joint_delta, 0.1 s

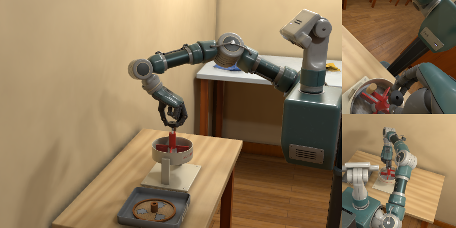R joints 119 -10 -127 52 154 -115 -151, 495 75 208, 1 -4 -100, -93 -36 1, 22, tips 14 27 124, 24 64 126, 6 64 124, -10 42 56, -22 42 51. Torso joints 571. Base. Camera -152 1510 826, 39 -85 -35, -91 -41 0

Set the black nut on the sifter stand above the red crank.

R488505513506483506509485t501512497i498492498m500495498r500500500l500500500 B500500500
